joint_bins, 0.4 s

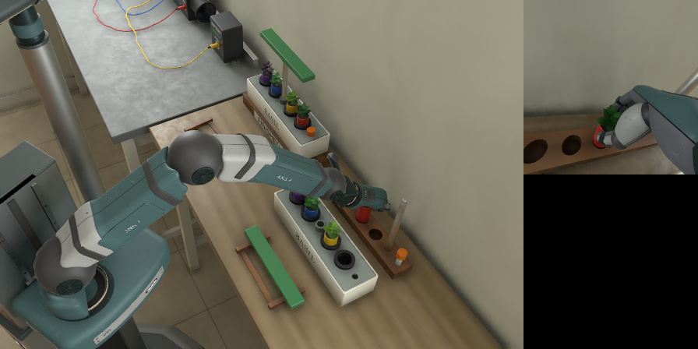R joints -56 49 82 5 36, 431 618 93, -19 36 -91, 88 47 0, 29, tips 15 24 125, 21 67 125, 4 69 125. Torso joints 666. Base. Camera 661 -203 1154, -37 54 -76, 82 57 0

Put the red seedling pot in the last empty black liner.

130 101 127 158 126 35 128 129 127 128 127 128 128 128 128 128 128 128 128
